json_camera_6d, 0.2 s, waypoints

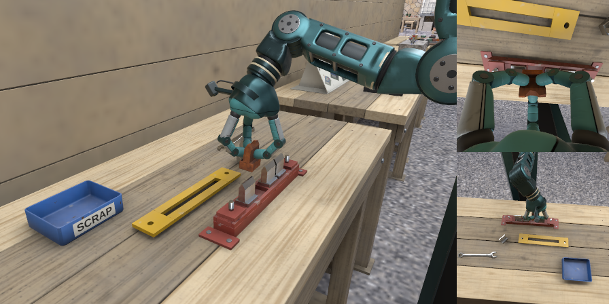R 40 7 685, -7 90 43, 84 -18 52, 17, tips 0 -16 134, 13 7 136, -16 9 137. Base. Camera 389, 1 -92 -40
{"arm": {"position": [0.040, 0.007, 0.685], "rotation": [-0.540, -0.397, 0.742, 0.839, -0.176, 0.515], "gripper": 0.017, "thumb": [0.000, -0.016, 0.134], "index": [0.013, 0.007, 0.136], "middle": [-0.016, 0.009, 0.137]}, "base": [0.000, 0.000, 0.000]}

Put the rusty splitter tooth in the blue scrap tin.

{"arm": {"position": [-0.035, -0.006, 0.678], "rotation": [-0.832, -0.497, 0.247, 0.433, -0.304, 0.848], "gripper": 0.002, "thumb": [0.000, -0.013, 0.132], "index": [0.005, 0.003, 0.130], "middle": [-0.005, 0.003, 0.129]}, "base": [-0.001, 0.000, 0.000]}
